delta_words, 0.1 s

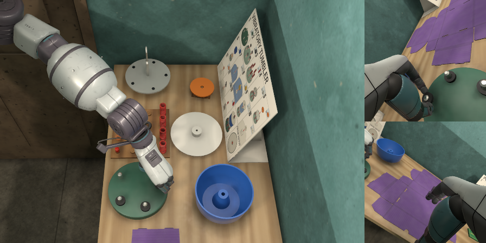R -202 891 94, 0 100 -1, 100 0 8, 119, tips 21 -14 152, 30 130 154, 6 130 154. L -31 1042 470, 10 99 9, -67 0 74, 12, tips 22 -35 153, 24 -79 155, 9 -56 78. Base. Camera 1098, 3 83 55, 100 -3 0

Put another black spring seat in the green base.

R right 0t500500500i500500500m500500500 L down 9 close 12t501489497i501511497m500500500 B500500500
